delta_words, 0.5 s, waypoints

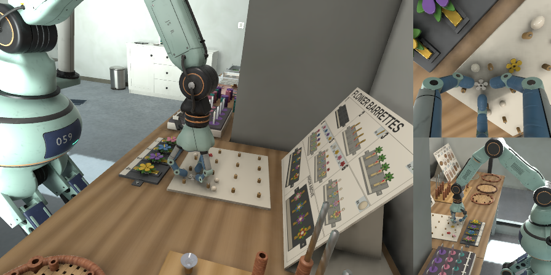R -5 369 570, 1 100 -1, 100 -1 8, 31, tips 0 -24 133, 20 11 132, -20 12 132. Base. Camera 383, 3 41 91, 100 -8 0

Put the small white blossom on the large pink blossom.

R left 1 down 7 tipaway 0 close 5t500505500i496498500m504497500
